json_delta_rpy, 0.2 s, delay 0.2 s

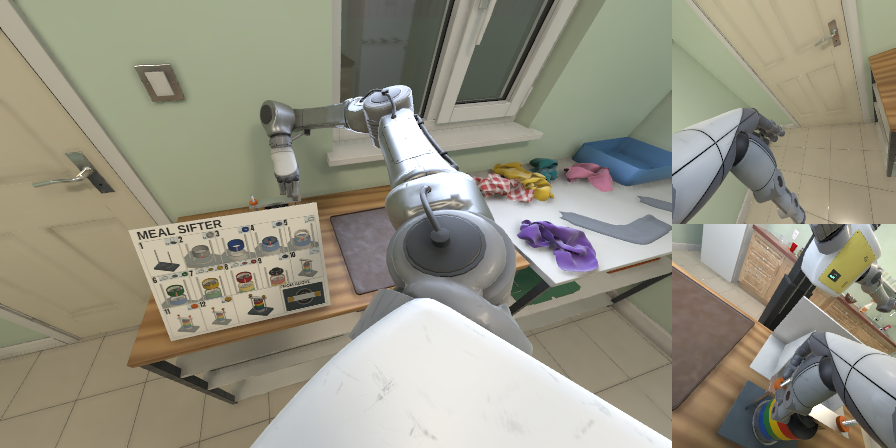R 561 -426 183, 0 0 -100, -78 63 0, 6, tips 17 35 122, 18 67 124, 7 47 74, -11 45 66. L 490 449 372, 0 0 -100, -100 0 0, 104, tips 9 10 133, 25 -112 135, 6 -113 135, -11 -113 131. Base. Head -51 45. Camera 106 -63 627, 44 -55 -71, -78 -62 0

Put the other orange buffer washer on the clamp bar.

{"right": {"grip": 0.05, "thumb": {"thumb_x": 0.0, "thumb_y": -3.7, "thumb_z": 0.4}, "index": {"index_x": -0.8, "index_y": 2.6, "index_z": 1.5}}}
